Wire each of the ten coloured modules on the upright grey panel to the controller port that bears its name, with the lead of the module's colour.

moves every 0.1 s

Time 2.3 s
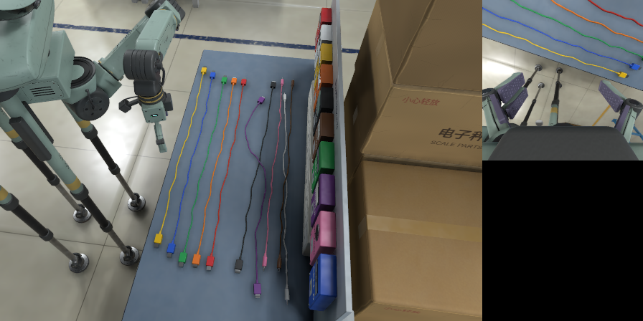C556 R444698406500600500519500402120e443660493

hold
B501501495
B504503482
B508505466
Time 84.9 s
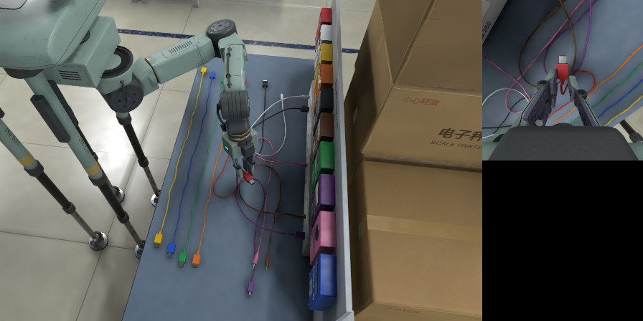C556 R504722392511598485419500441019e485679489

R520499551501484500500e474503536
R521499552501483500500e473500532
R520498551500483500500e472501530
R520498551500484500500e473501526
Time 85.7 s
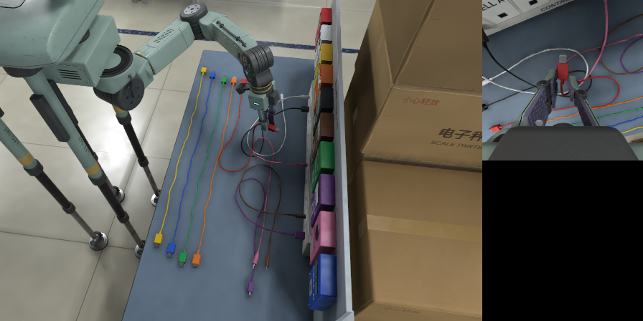C556 R521721435515598492455500411019e462681514

R532507541501482500500
R537515523501483500500
R539519505501485499500
R534516498501490499500e519502486
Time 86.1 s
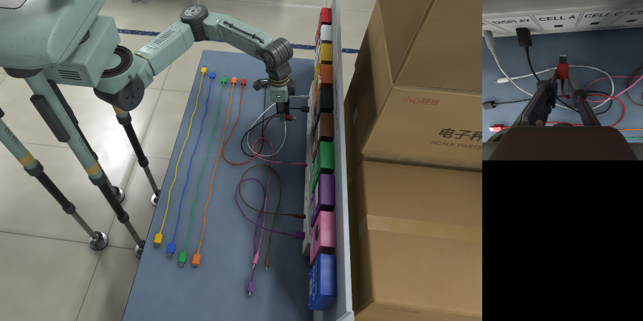C556 R538726449516599497483500402019e465683512

R523510496500495499500e514501489
R512504497e506500495
Re502499498
hold
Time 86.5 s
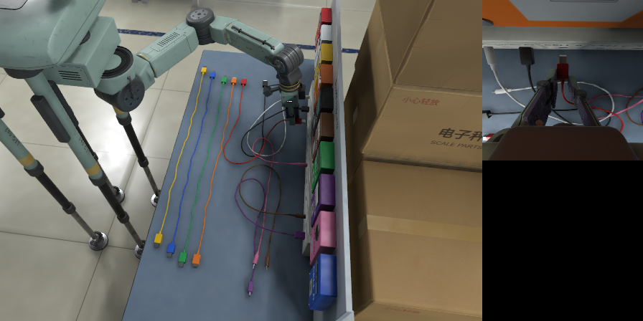C556 R545729448517599498487500401019e468683509

hold
hold
hold
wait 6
R501500500
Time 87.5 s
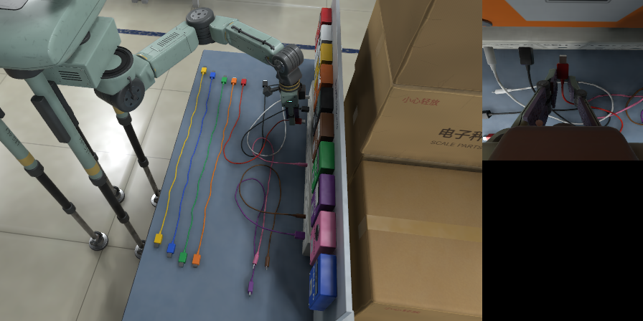C556 R545729448517598497487500401019e468683509

R504500499
R505500499501499500500
R505500499
R505500499
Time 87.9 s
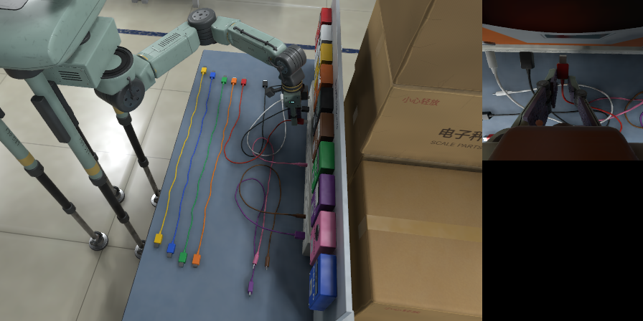C556 R547729447517599498488501401019e470683508

R506500499
R506500499499500499500
R505501499499500498500
R506500499
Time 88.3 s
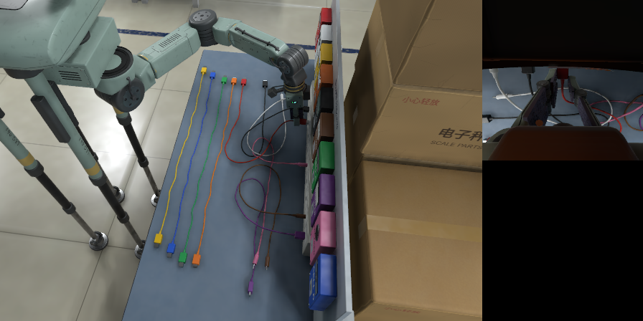C556 R549729447518598498488500401019e471683507

R507500498500500498500
R508500498500500498500
R509500498
R510500498
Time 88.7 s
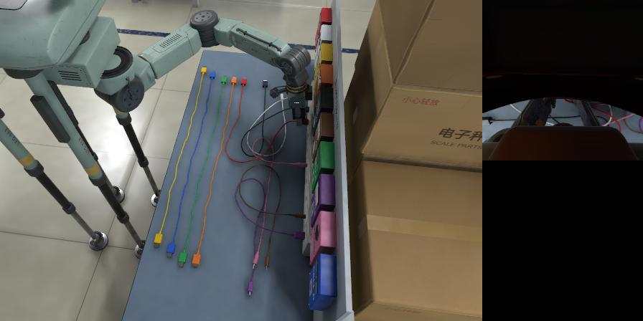C556 R551729447518598498488501401019e472683506

R508500498
R507500498499500497500
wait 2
R502500499500500499500
R499499500500501501500
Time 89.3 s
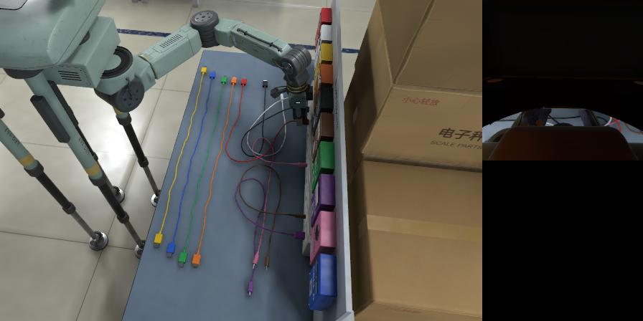C556 R551729447518598498488501401019e472683506

R498499500
R498499500500500501500
hold
hold
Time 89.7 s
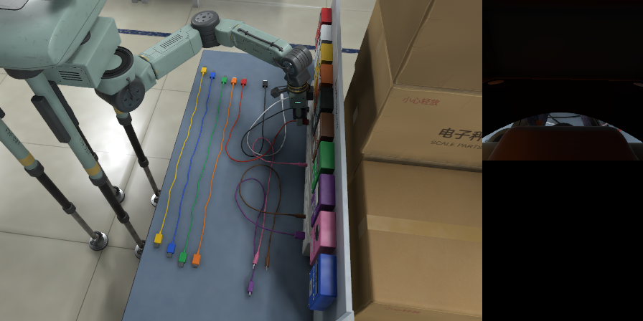C556 R551729447517599498488500401019e472683506

R500500500500500500500
hold
hold
hold
R499500500500500500510
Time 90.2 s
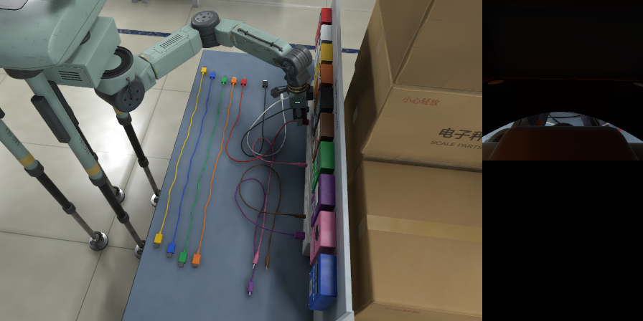C556 R551729447517598498488500401019e472683506

R499500500500500500509
hold
hold
hold
hold
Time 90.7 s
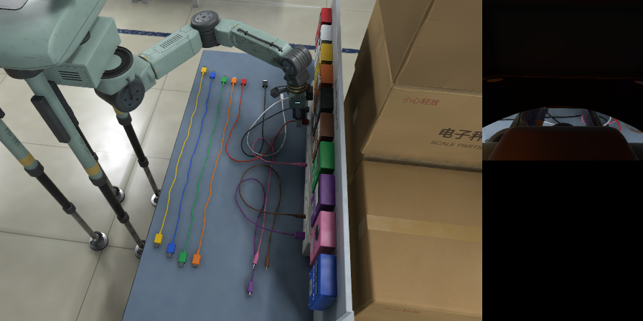C556 R551729447517598498488500401028e472683506

R491489501500501501500
R481478501500504501500
R469473496500509500500
R462477488500515500500e484490512
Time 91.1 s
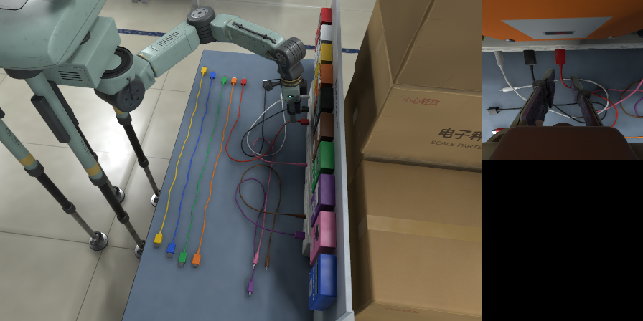C556 R543721446517599497481500402028e468681509

R463486473500518500500e493493505
R467495460500518501500e505499496
R470501453500518501500e513500489
R472504453500517501500e516501486
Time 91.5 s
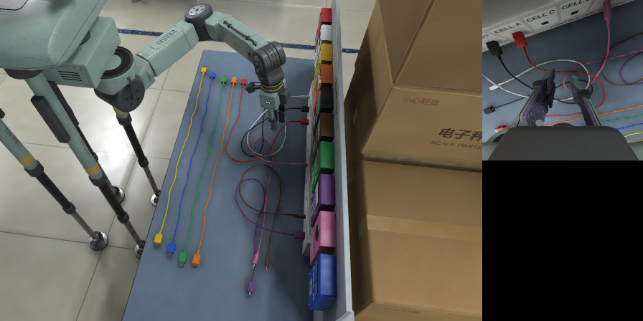C556 R528718431516599493456501410028e469679508

R473503453499516501500e518500483
R473503453499516501500e519502482
R472503452499517500500e521500477
R473503452500517500500e522499475
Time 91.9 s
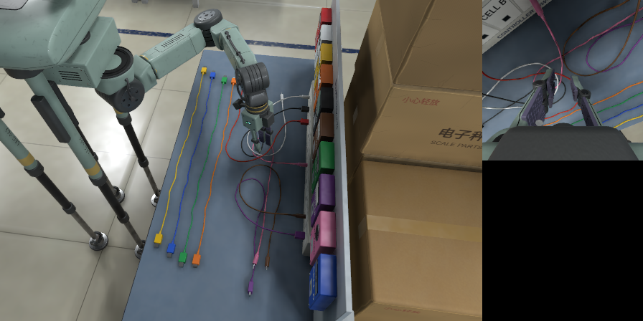C556 R515719410513599489435500424028e477679500

R474503454500516500500e522498472
R472503452499517501500e522499470
R473503453499516501500
R473503453499516500500
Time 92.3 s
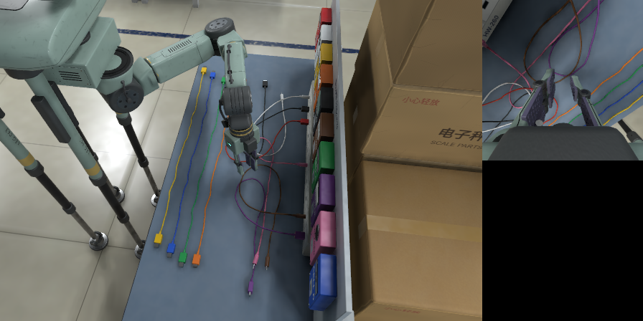C556 R505720392510599487420500440028e487678486

R473503453500516500500
R472503453500517500500e519498457
R472503453499517500500e516497456
R472503453499516500500e514499455
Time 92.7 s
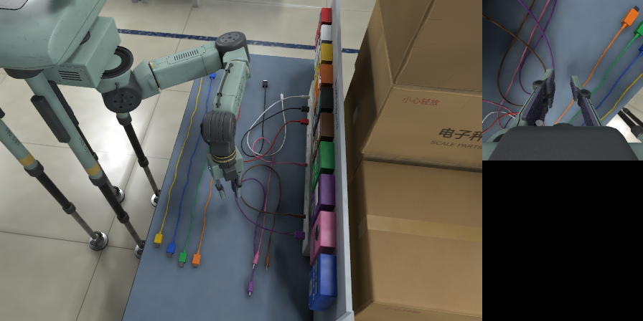C556 R492722371507599485407501463028e495677467

R474503454499516500500e511500454
R473503453499517500500e508498451
R473503453500517500500
R473505454500517500500
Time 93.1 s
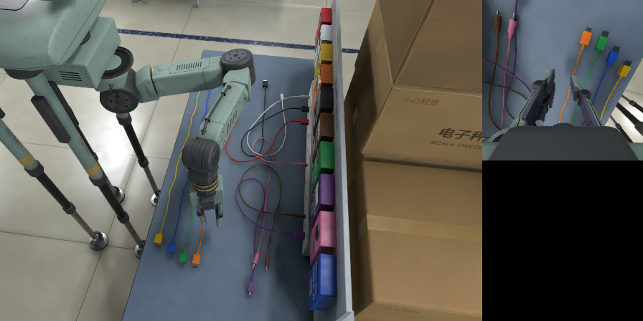C556 R479723348502599484400500490028e499676445

R475512458499517500500
R479519465499516500500e499509464
R488523479499512500500
R497522494499506500500
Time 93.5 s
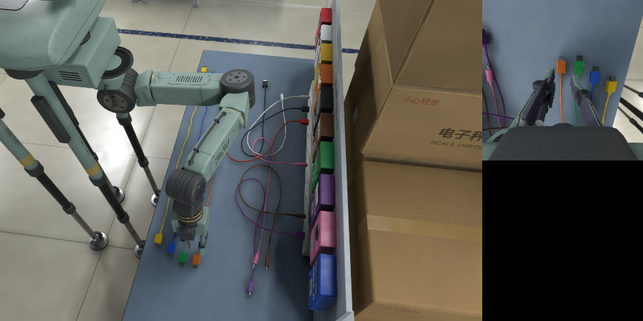C556 R469731333498599484401500513028e499680429

R501514500
R501504501499501500500
hold
hold
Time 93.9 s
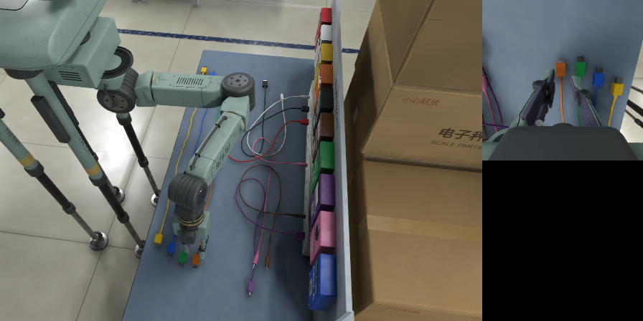C556 R470734334498599483401500516028e499683429

R500500500
hold
hold
R502504500500498500500
R503508501500497500500
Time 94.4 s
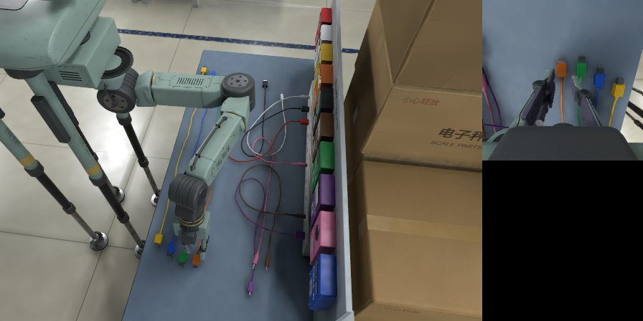C556 R470735334498598483401500514028e499683430

R502510501e501503503
R501509500e500500500
R500509499
R500509500
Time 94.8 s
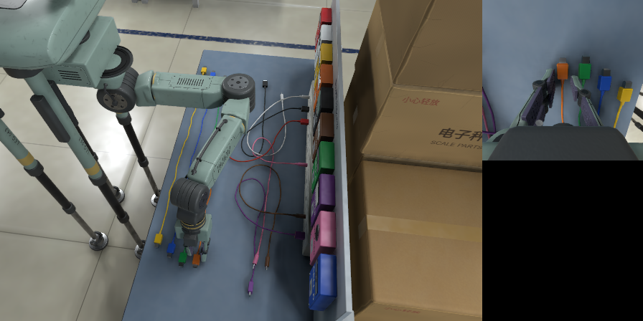C556 R470739334498598483401500513028e499684430

R500504500
hold
hold
R500502500500500501472
hold
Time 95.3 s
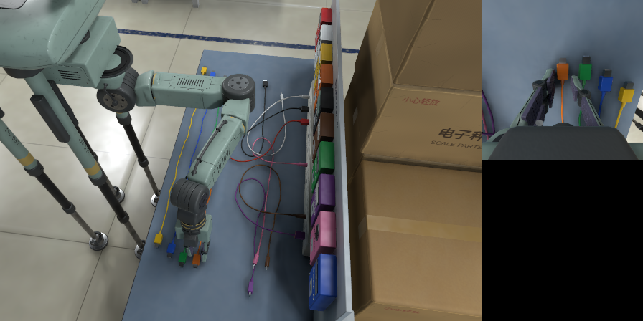C556 R470740334498598483401501513028e499685430

hold
hold
hold
hold
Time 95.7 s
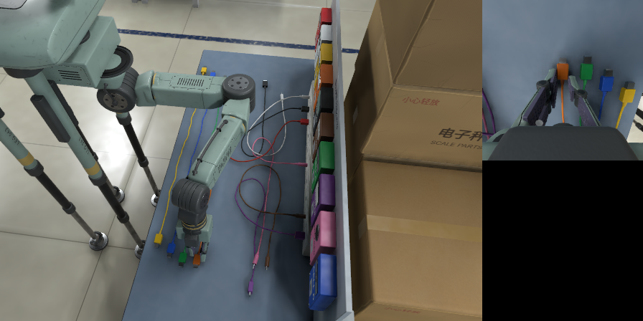C556 R471740334498598483401500513020e499685430

hold
hold
R498490501
R499478501501497501500
